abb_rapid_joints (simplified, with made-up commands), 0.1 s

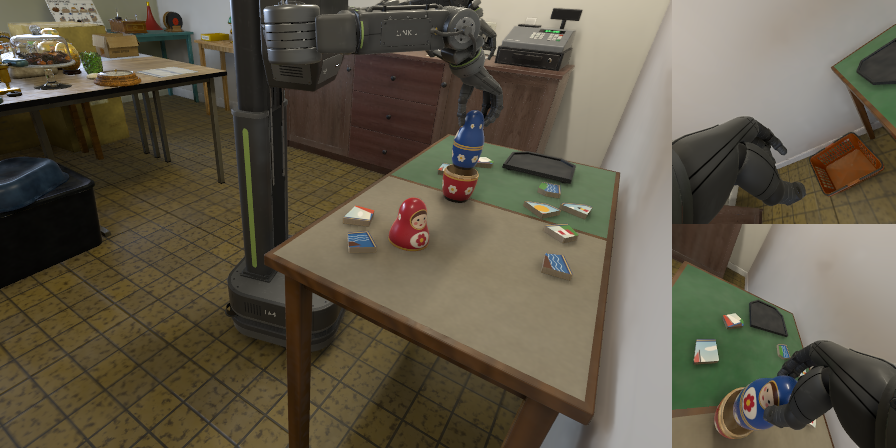R joints 99 69 -94 103 96 -57 -3, 534 -280 985, 0 0 -100, 81 59 0, 36, tips 12 14 105, 18 61 105, 4 64 105, -10 58 102, -23 59 92. L joints 99 73 -84 98 78 -71 28, 551 383 1042, 0 0 -100, -100 -1 0, 26, tips 13 -13 105, 12 -66 105, 5 -36 62, -8 -34 55, -18 -33 50. Torso joints 661. Base. Camera 488 -1166 1205, -23 83 -51, 95 29 5
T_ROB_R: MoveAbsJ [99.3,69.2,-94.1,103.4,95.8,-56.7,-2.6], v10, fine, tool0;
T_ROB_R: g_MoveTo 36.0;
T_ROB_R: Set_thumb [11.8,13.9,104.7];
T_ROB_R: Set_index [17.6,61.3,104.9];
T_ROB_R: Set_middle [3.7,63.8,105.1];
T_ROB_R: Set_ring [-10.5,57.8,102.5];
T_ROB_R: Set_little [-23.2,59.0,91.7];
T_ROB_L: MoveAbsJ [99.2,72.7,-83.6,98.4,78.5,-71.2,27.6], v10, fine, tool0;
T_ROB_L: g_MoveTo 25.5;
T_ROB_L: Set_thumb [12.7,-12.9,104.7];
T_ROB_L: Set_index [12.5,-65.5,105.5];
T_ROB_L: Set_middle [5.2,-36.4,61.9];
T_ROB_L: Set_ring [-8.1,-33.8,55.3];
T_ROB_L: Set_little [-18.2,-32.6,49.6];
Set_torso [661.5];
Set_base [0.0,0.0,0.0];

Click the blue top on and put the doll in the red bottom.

T_ROB_R: MoveAbsJ [94.7,69.4,-95.8,104.0,92.6,-51.2,-2.3], v200, fine, tool0;
T_ROB_R: g_MoveTo 20.8;
T_ROB_R: Set_thumb [13.8,36.9,98.7];
T_ROB_R: Set_index [16.9,49.9,102.2];
T_ROB_R: Set_middle [3.9,55.2,103.0];
T_ROB_R: Set_ring [-10.5,55.7,101.4];
T_ROB_R: Set_little [-23.2,58.9,91.7];
T_ROB_L: g_MoveTo 25.1;
T_ROB_L: Set_thumb [13.1,-13.2,104.6];
T_ROB_L: Set_index [12.9,-66.1,105.5];
T_ROB_L: Set_middle [5.3,-36.4,61.6];
T_ROB_L: Set_ring [-8.1,-33.9,55.4];
T_ROB_L: Set_little [-17.9,-32.4,48.9];
